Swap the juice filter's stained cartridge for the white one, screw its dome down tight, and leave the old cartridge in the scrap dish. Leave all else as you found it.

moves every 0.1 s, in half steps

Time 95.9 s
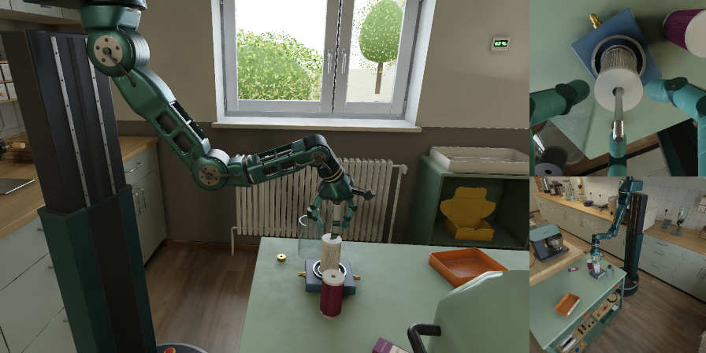C521 R548613446501600500408501460060t500462652i533519652m467519652e467571441

R498402506500498502500t500498500
R497418516500492502500
R491446540500488502500
R484474569500486502500
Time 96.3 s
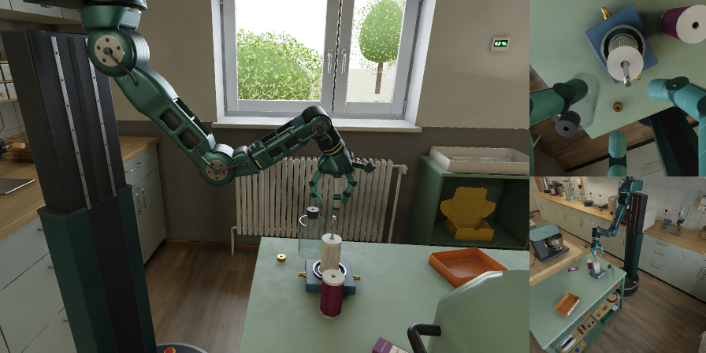C521 R547598452501600500411501455062t500460652i534520652m466519652e471569442

R477504593500486502500
R473524603500488500500
R473538603502490500500
R475546597502490500500
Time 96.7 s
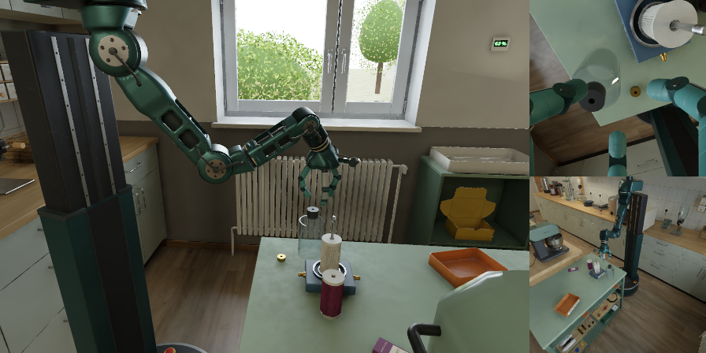C521 R542602470501600500414500448062t500460652i534520652m466519652e467571451

R480552577500488500500
R488552552500488500500
R493538528502490500500
R498518510
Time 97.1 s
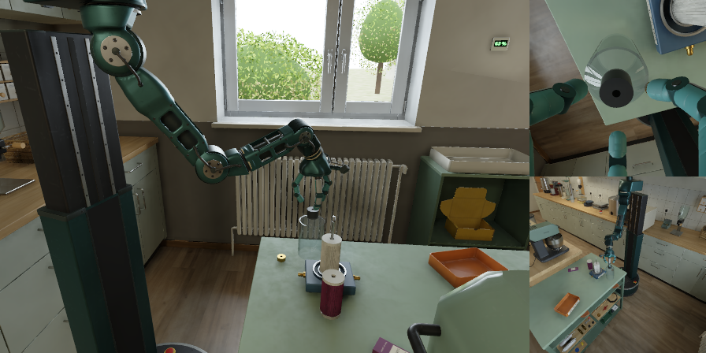C521 R539612482500600500419500441062t500460652i534520652m466519652e463573455

hold
hold
R500502500
R502520500
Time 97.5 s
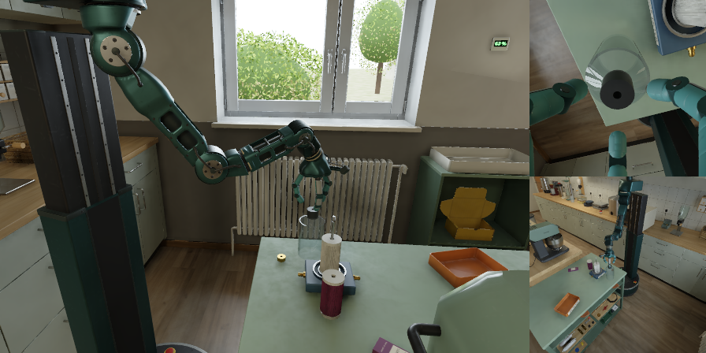C521 R539613482500600501419501441062t500460652i534520652m466519652e463573455

R502540500
R502548500
R502544500
R500528500500500500500
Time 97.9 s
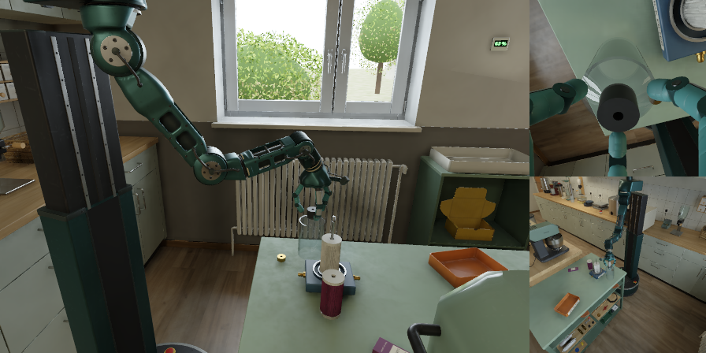C521 R540622482500600501419500441062t500460652i534520652m466519652e462573455

hold
hold
hold
Rt500502500i498499500m502499500
Rt500507500i493496500m507496500
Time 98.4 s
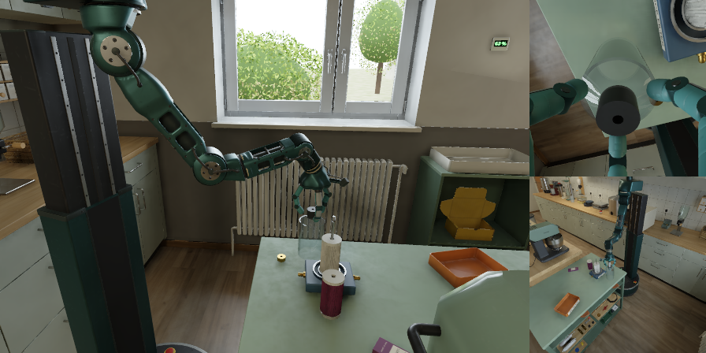C521 R540623482500600501419500441060t500461652i533519652m467519652e462574454

Rt500511500i490494500m510494500
Rt500511500i490494500m510494500
Ri494497500m505497500
Rt500505499i493496498m507496498
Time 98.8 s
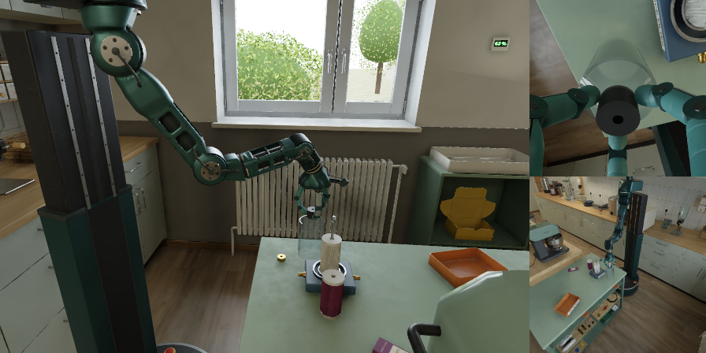C521 R540623482500600501419500441036t500473652i523513652m477513652e462574454

Rt500512496i484491493m516491493
Rt500519492i476486487m525486487
R500496500t500519491i476486485m525485485
R500478500i476486486
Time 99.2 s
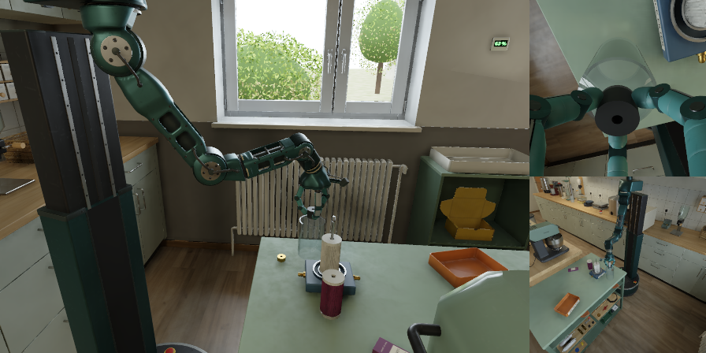C521 R539622482500600500419500441031t500476651i520512651m479512651e462574454

R500456500500502500500m524486486
R502424498
R502400496500504500500
R502384492498506500500
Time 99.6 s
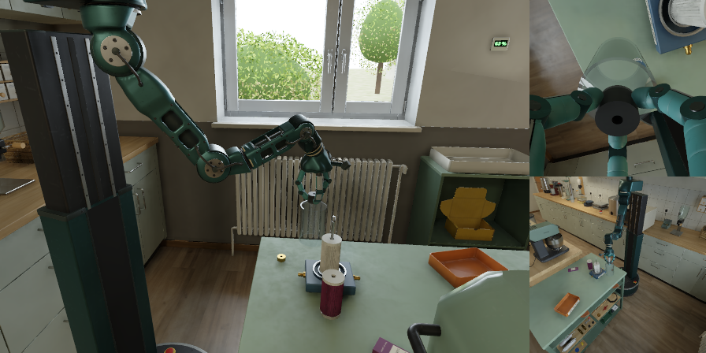C521 R540609482500600501418501442030t500476651i520512651m479512651e464572455

R502382490498506500500
R503380484500506502500
R507382478500508502500
R509384468500508502500
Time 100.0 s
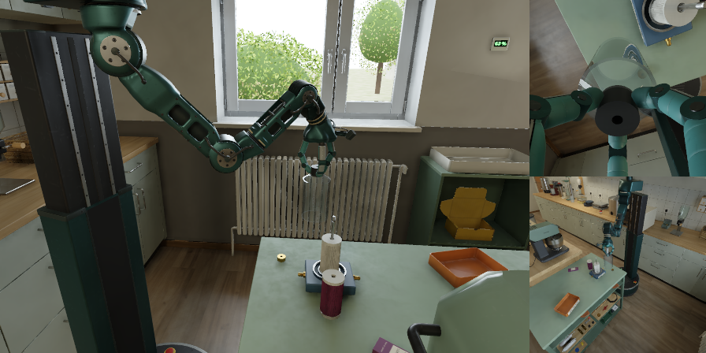C521 R541582478500600500415500447030t500476651i520512651m479512651e473565456

R511388458500508500500
R512398444500510500500
R516408429498510500500
R519428413498510502500
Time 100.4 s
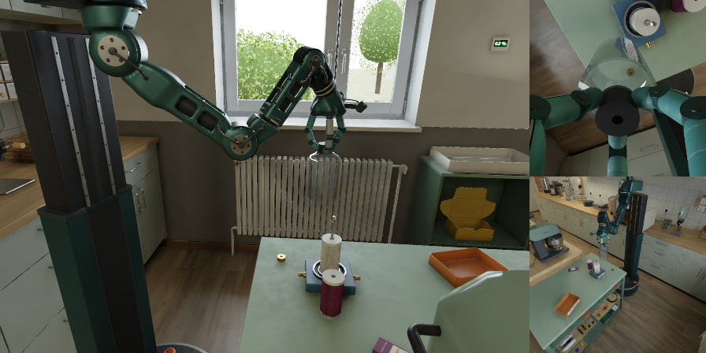C521 R544562466501600500412501453030t500476651i520512651m479512651e483555453

R523448401500510502500
R523480405500508500500
R519506421500508500500
R510532450500508500500
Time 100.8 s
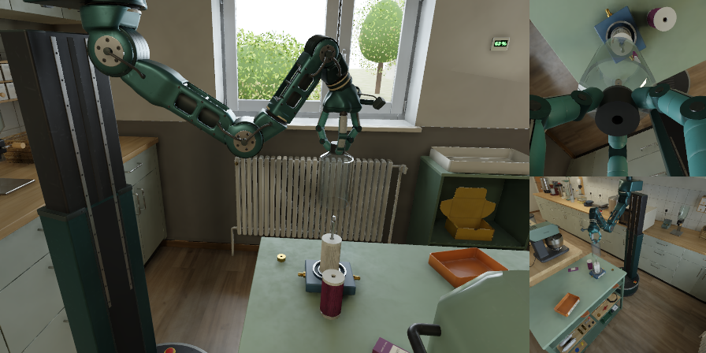C521 R548559449500600500409500458030t500476651i520512651m479512651e488550442

R505544476498506500500
R500534494
hold
R500500500
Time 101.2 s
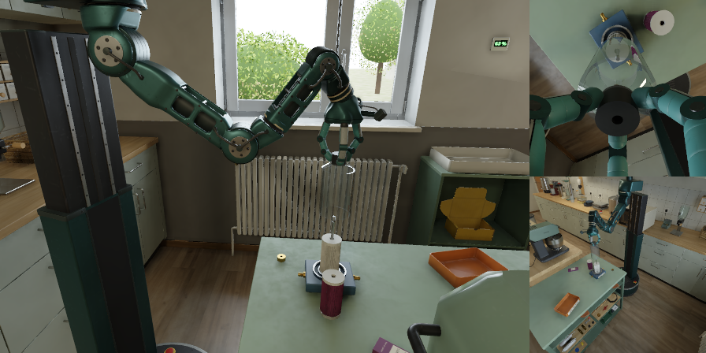C521 R548565446500600499408499460030t500476651i520512651m479512651e485554440

hold
R500504498
R498528498502500498500
R498556500
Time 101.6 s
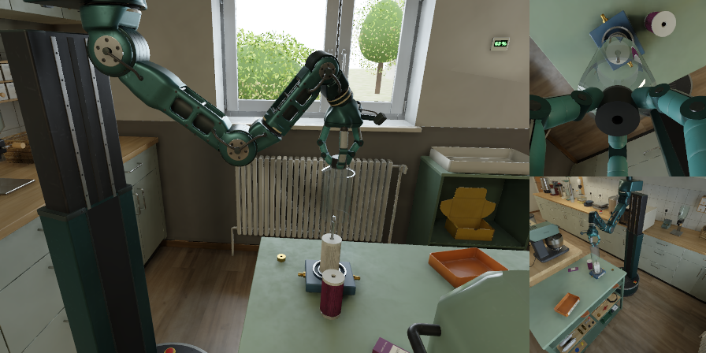C521 R548569446500600500408500460030t500476651i520512651m479512651e484555440

R498582500
R498598500
R498604500
R498602500
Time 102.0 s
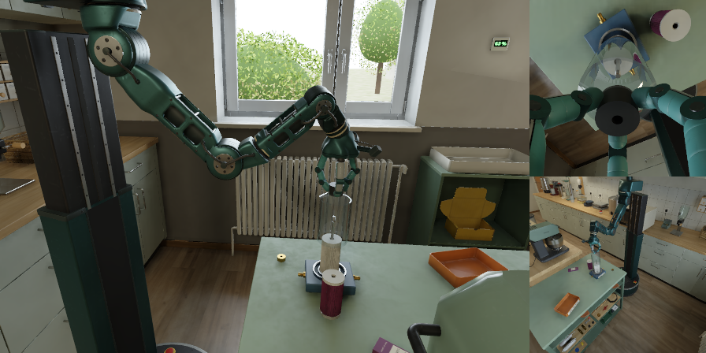C521 R548586446500600500408500460030t500476651i520512651m479512651e476564440

R500588500
R498574500
R500550500
R500532500
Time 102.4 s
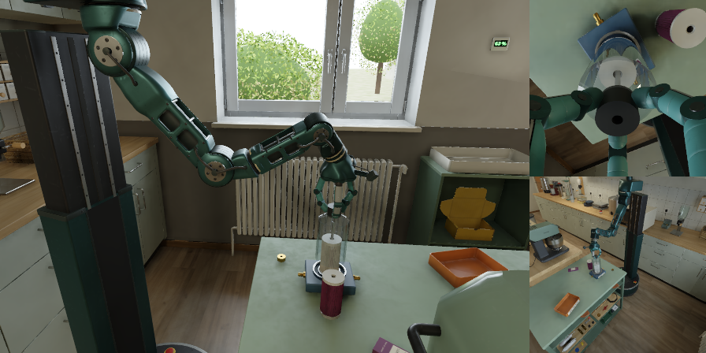C521 R548602446500600500408500460030t500476651i520512651m479512651e470569441

R500522500
R498522500
R498526500
R500530500
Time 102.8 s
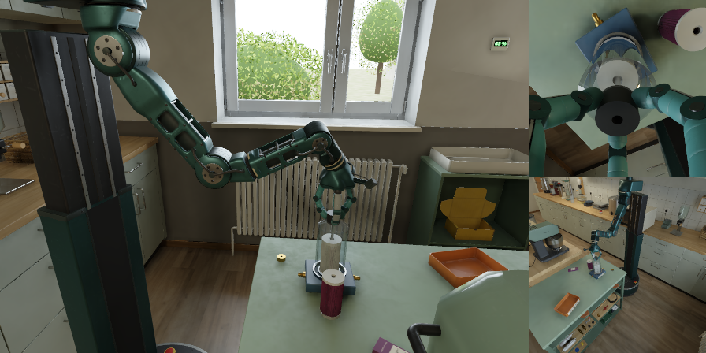C521 R548608446500600500408501460030t500476651i520512651m479512651e468570441

R500528500
R500526500
R500522500
R500518500
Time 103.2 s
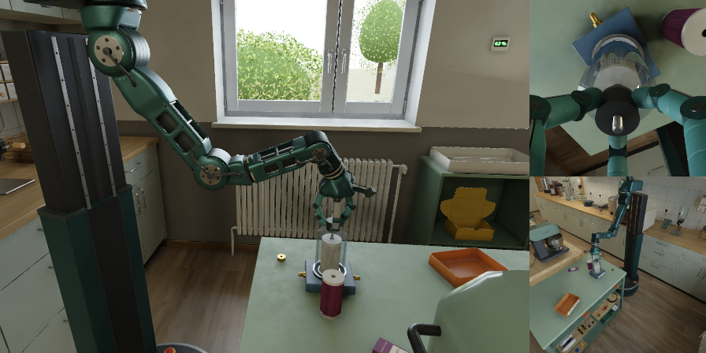C521 R548614446500600500408500460030t500476651i520512651m479512651e467571441

R500510498
hold
R498502500
hold
R498504500t500513494i482490491m519489490
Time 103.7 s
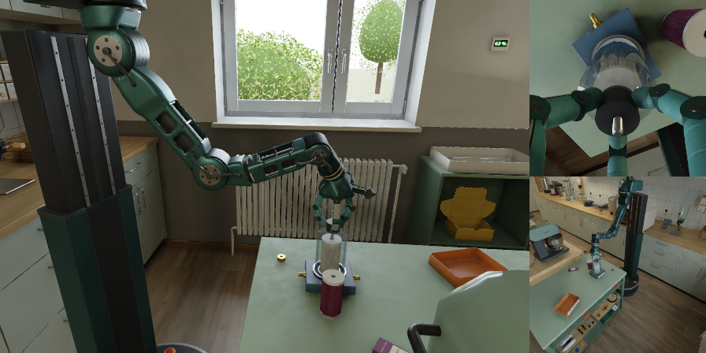C521 R548614446501600500408501460030t500476651i520512651m479512651e467571441

Rt500505498i493496497m507496497
Rt500499500i501500500m499500500
Rt500499500
R500500500t500499500i501501500m499501500
R500488500t500498500i502501500m498501500
R500468500t500497500i503501500m497502500
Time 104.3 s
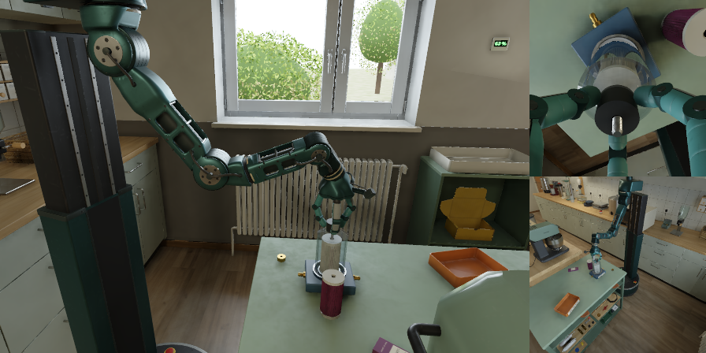C521 R548614446500600500408500460036t500473651i523513651m477513652e467571441

R500444500500500498500
R496434502502498494500i502501500m498501500
R484450511501492484500t500498501i502501501m498501501
R471476519499488474500i502501501
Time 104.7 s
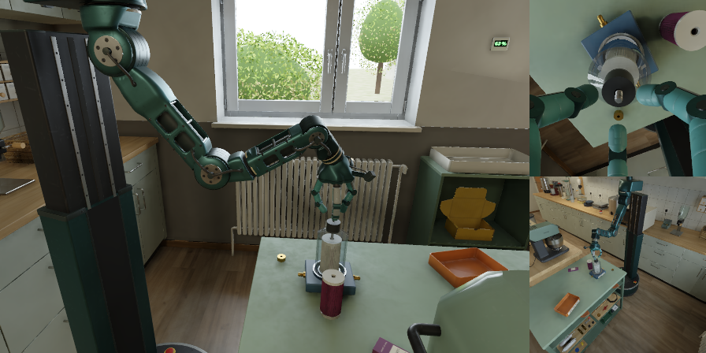C521 R547603446506600501409506458042t500471652i525514652m475515652e466572441

R459500529501488468500t500498501i502501501m498501501
R455514533501488464500
R451524536503490464500i501501500
R447530540505492464500
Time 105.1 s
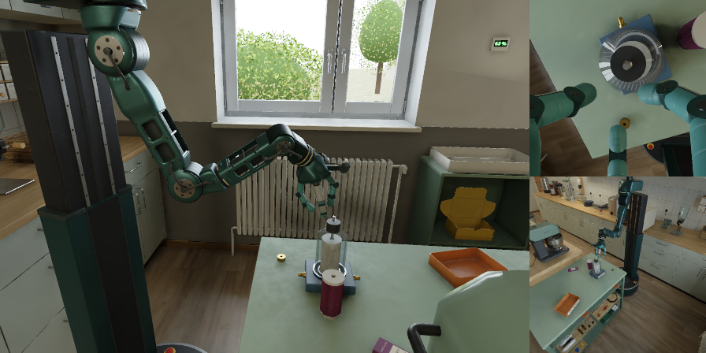C521 R539604453530595503417528451045t500469652i527515653m473516653e447582443

R441540544507490464500
R434548550505488466500
R432560550503486476500
R436572548502482490500
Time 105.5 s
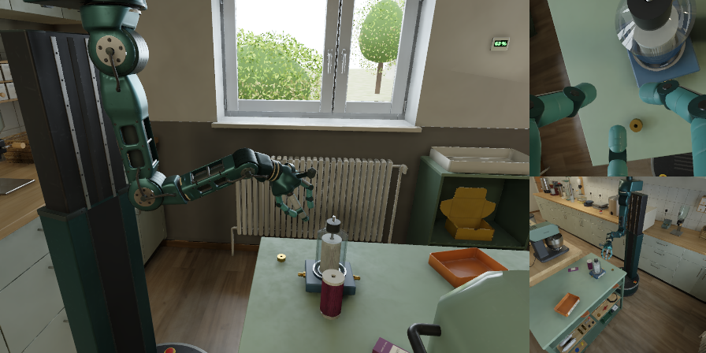C521 R528612462549587508429546447046t500469652i527516652m473516653e421587443

R447584542498482506500
R459590535493484520500
R473584525491486528500
R485574517489488534500
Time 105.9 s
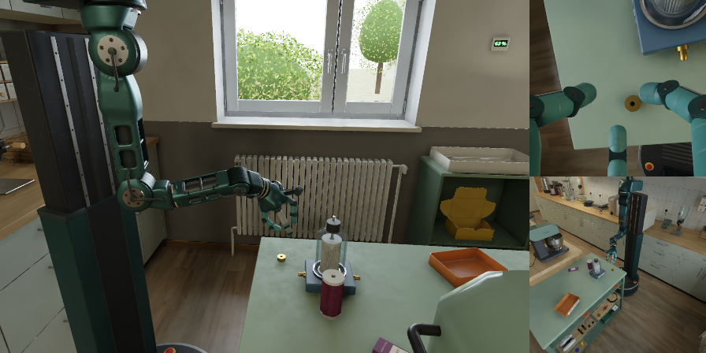C521 R517631470540591511432537436046t500469652i527516652m473516653e417587443

R492566510489490536500
R494560508487490536500
R498556506489492534500
R500552504489494532500
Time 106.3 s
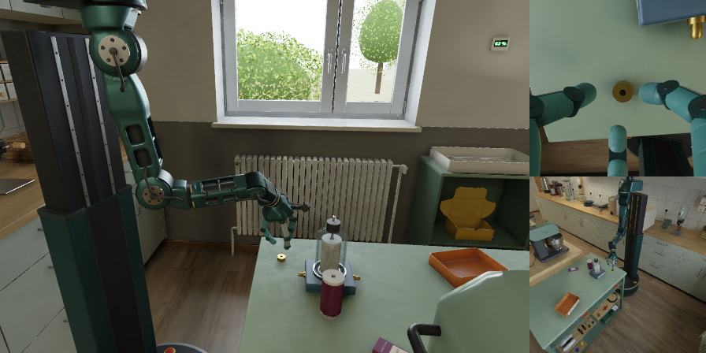C521 R515643472518598505431517430046t500469652i527516652m473516653e429586445

R502542502491494528500
R500528500495496520500
R500512500498498510500
hold
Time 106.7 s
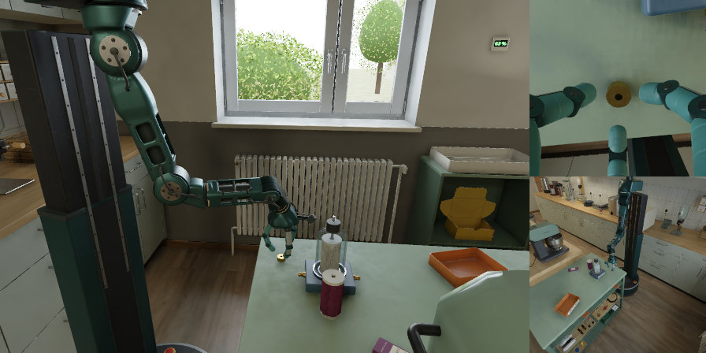C521 R515651472500600500431500427046t500469652i527516652m473516653e438584447

hold
hold
R498520500498500500500
R498538500
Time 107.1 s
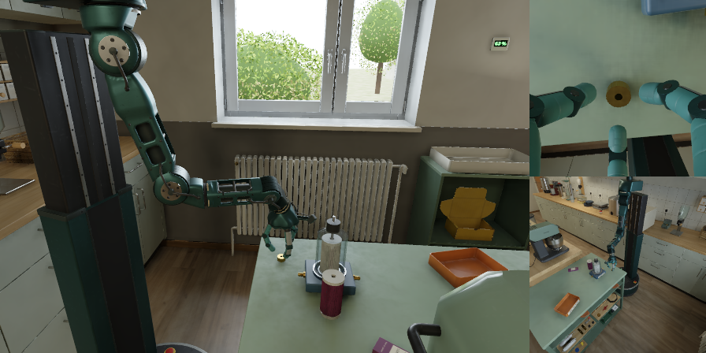C521 R514652472500600500432500427046t500469652i527516652m473516653e438584447

R498546500
R500540500
R498526500
hold
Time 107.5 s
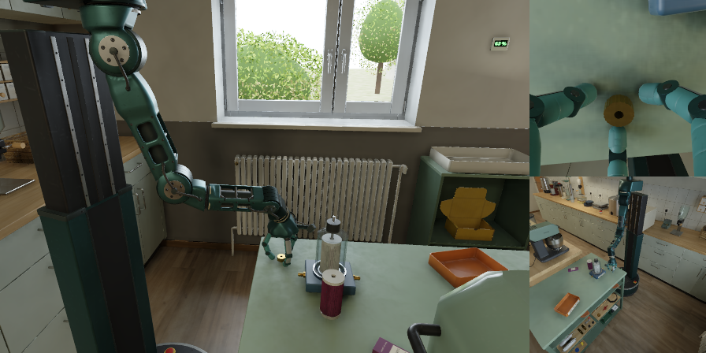C521 R514659472500600500432500427046t500469652i527516652m473516652e440584447

Rt500499500
hold
Rt500502500i498499500m502499500
R498508498t500508500i493496500m507496500
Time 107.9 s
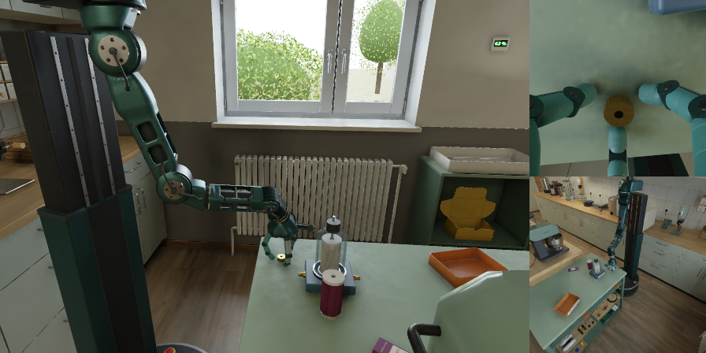C521 R514659472500600500431500427045t500469652i527516652m473516652e440584447

Rt500511500i490494500m510494500
Rt500502499i497498499m503498499
Rt500508497i489494496m511494496
Rt500514494i483490491m517490491
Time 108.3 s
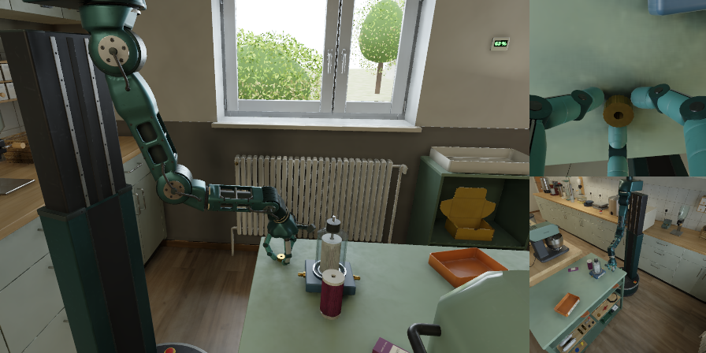C521 R514659472500600500431500427028t500477651i519511651m480511651e440584447

R498504498t500516494i481489491m519489491
R496486498i484491492
R498464498500502502500
R502434498500508500500
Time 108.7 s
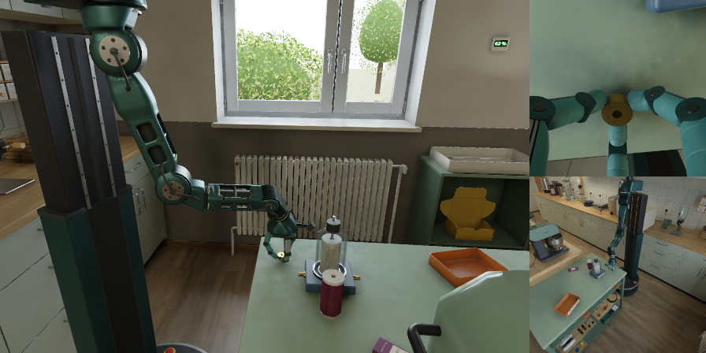C521 R514656472500600500431500427021t500480651i516509650m484510650e439584447

R506412496500514500500
R512398492500518500500
R518394487500518502500
R525396479500520502500
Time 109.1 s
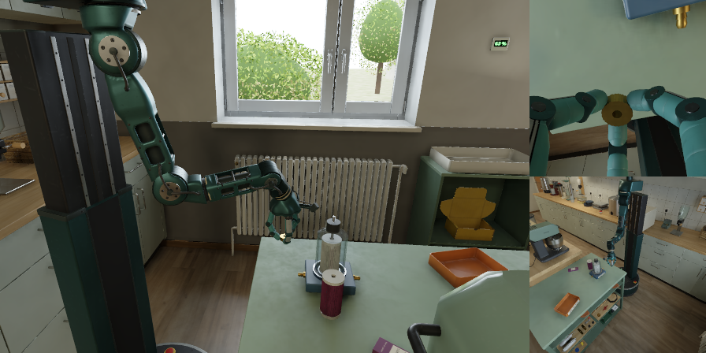C521 R516637471500600500424501436021t500480651i516509650m484510650e438584446

R535400473498522500500
R545408465498522500500
R555414460500522502500
R562420452500522502500
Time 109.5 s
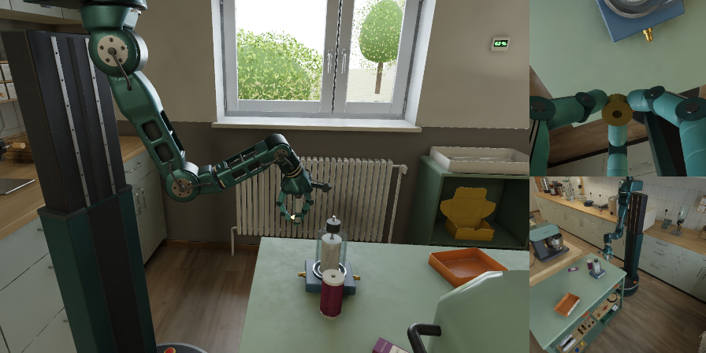C521 R523619465500600500415500447021t500480651i516509650m484510650e448581446

R566428448500520502500
R568432446500518500500
R568438446498518500500
R564454450498520500500
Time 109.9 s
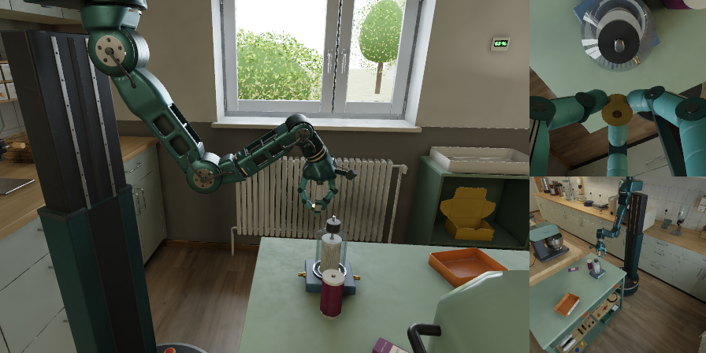C521 R539603453499600500408500461021t500480651i516509650m484510650e463574444

R559474456500520500500
R539502469500520498500
R521522481500516498500
R508522494498510500500
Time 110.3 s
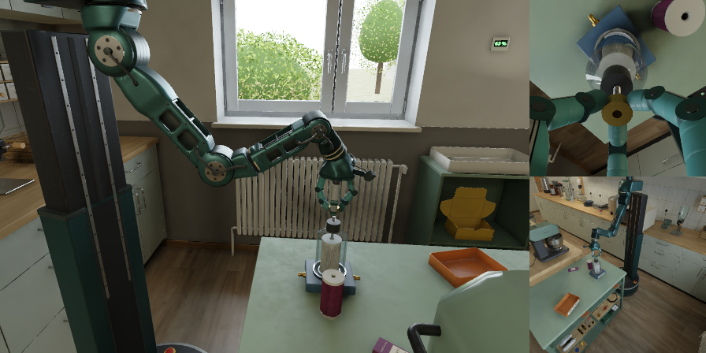C521 R547601446499600500404500473021t500480651i516509650m484509650e470569442

hold
hold
R498500500500500498500
hold
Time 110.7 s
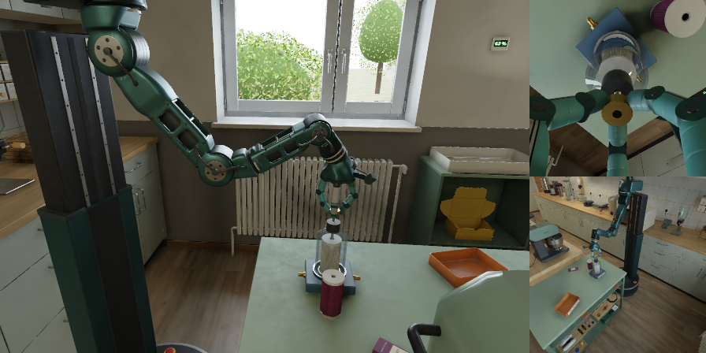C521 R548603446499600500403499475021t500480651i516509650m484509650e470569442

hold
hold
R500504502
R500508502
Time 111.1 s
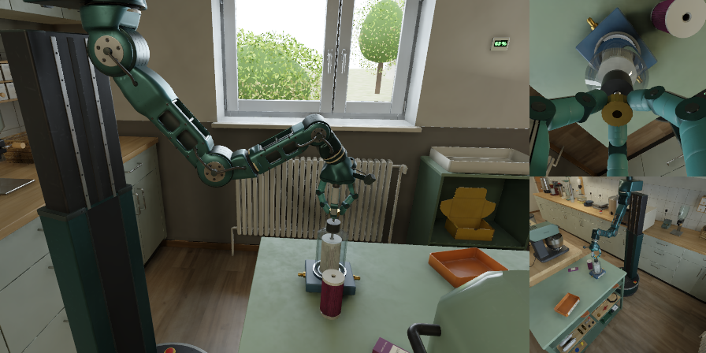C521 R548604446500600500403500475021t500480651i516509650m484509650e469569442

R500512500
R500512500
R498512500
R498512500502500500500
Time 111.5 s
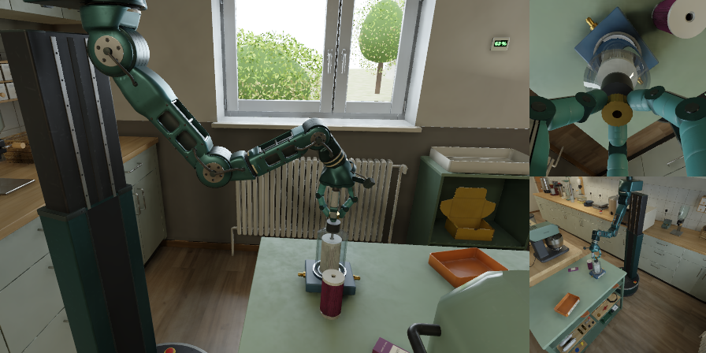C521 R548606446500600500403500475021t500480651i516509650m484510650e469570442

R498510500
hold
hold
Rt500511496i486493493m514493493
R500502502500496500500t500504498i494497497m506497497
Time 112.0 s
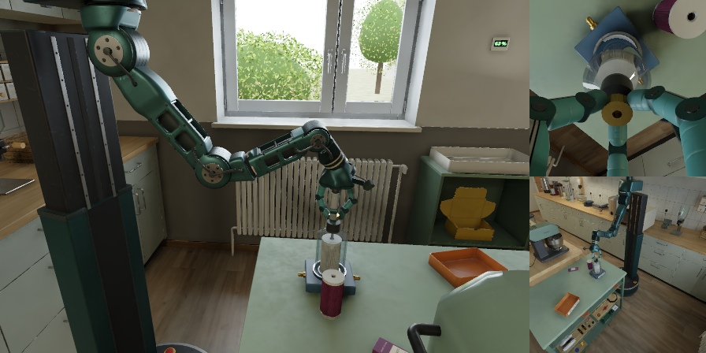C521 R548607446500600501403500475022t500480651i516509650m484509650e468570442

R502504502500492500500t500499500i501500500m499500500
R502504502500480500500
R502504502500444500500t500499500i501500500m499500500
R502502500500404500500
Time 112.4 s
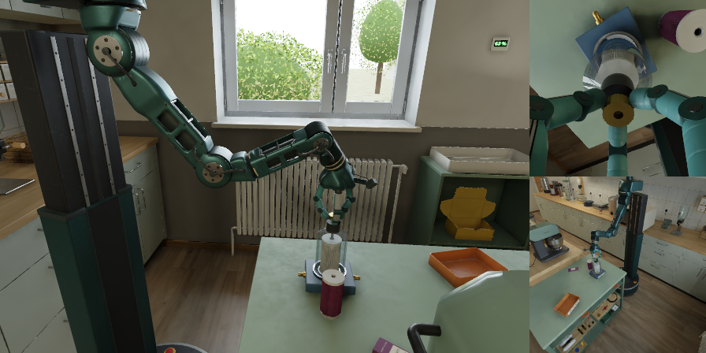C521 R548608446500600500414500450026t500478651i519511651m482510651e469570441

R502500498500384500500
R504498500500378500500
R502498500502378500500i498499499
R502498500502378500500
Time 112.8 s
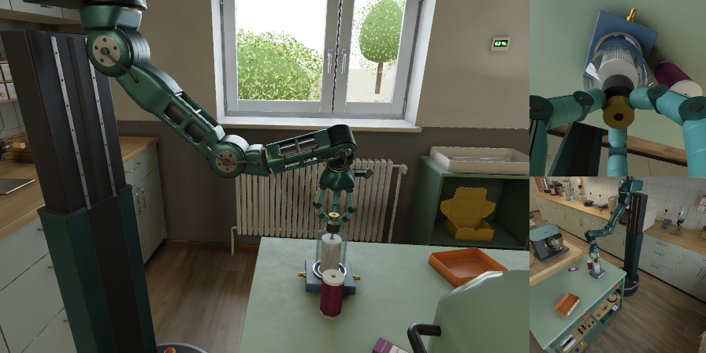C521 R548608446500600500482500402026t500479651i519511651m481511651e479561436

R502500498500380500500
R502498500500386500500
R500498502502428502500
R500498502502472502500m502499499
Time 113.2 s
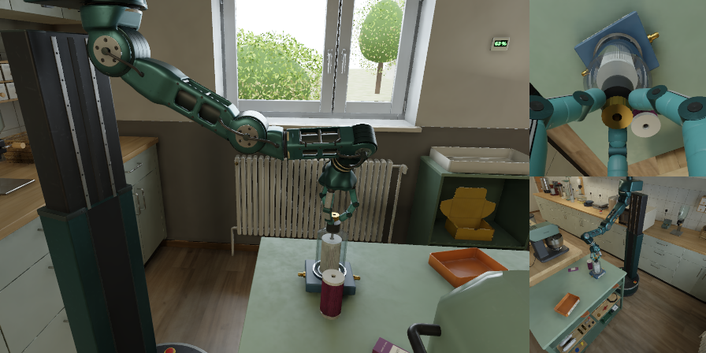C521 R548608446500600500543500410026t500478651i518510650m481511651e490546436

hold
hold
Rt500499501i504502502m498501501
Rt500502501m497502501
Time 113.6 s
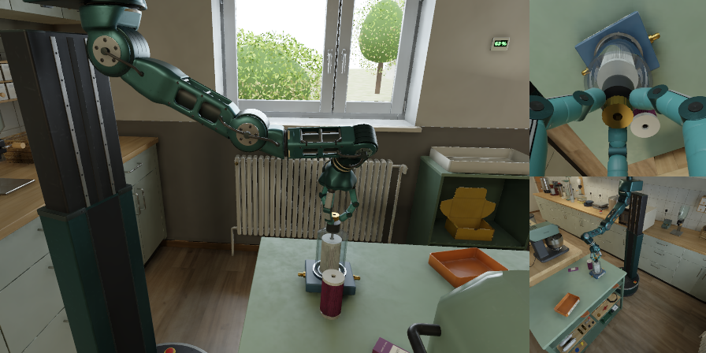C521 R548608446499600500545501411028t500478651i520511651m480511651e491545436

Rt500502501
Rt500501501m499501501
Rt500506497i490494496m510494496
Rt500514493i479488490m521488490
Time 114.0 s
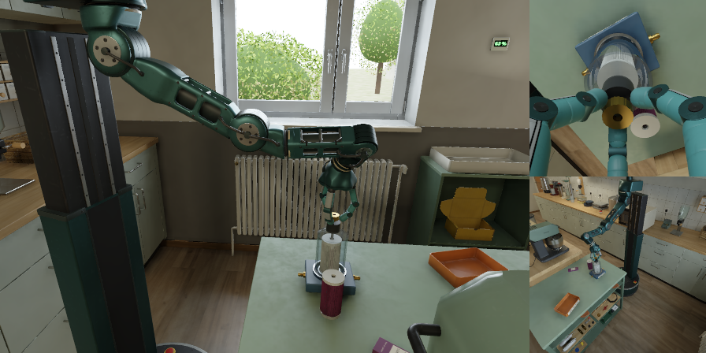C521 R548608446499600500545501411024t500481651i517510651m481511651e491545436

Rt500520489i474485484m526485484
Rt500516492i481489489m521488488
R500498498500508500500t500512495i486492493m516490492
R502500498498550500500t500511495
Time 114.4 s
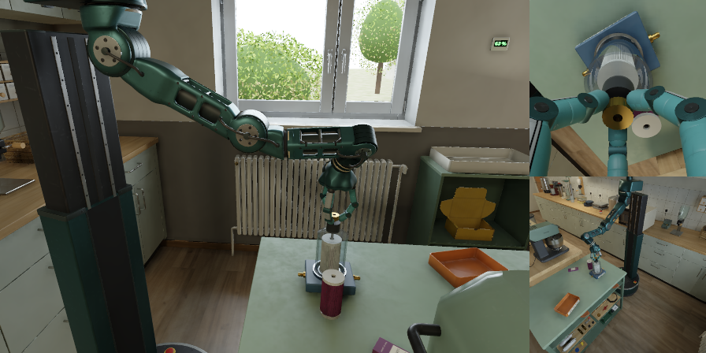C521 R548608446499600500543501410022t500482651i516509651m482510651e491545436

R502500498498594500500
R500500498500620498500t500513493i485491491m518489490
R498500498500626498500t500515492i482489489m520488488
R498500500500628498500t500517491i480488487m522486486
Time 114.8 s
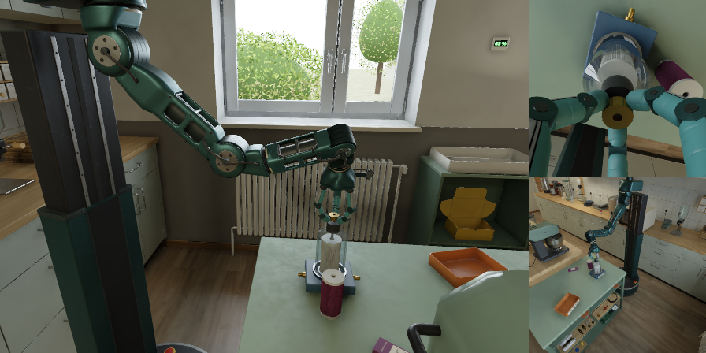C521 R548608446499600500459499409022t500482651i516509651m482510651e479561436

R498500500500626500500t500518490i479487486m523486485
R498500500500626500500t500518491m523486486
R498498502500618498500m523486486
R500498502500576498500
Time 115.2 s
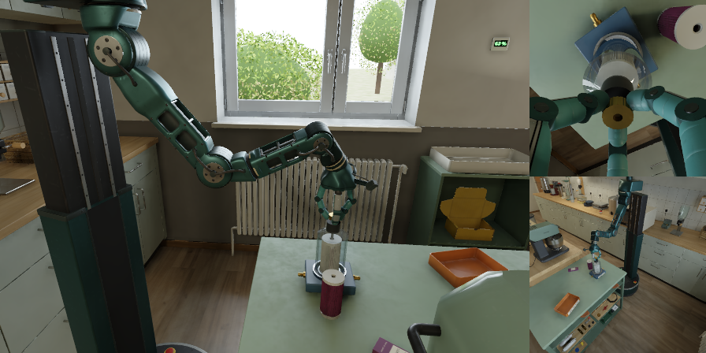C521 R548608446500600501404500471021t500482651i516509650m483510651e469570441

hold
R500498504498504500500
hold
Rt500517491i478487486m523485485
Rt500513494i483490491m518489490
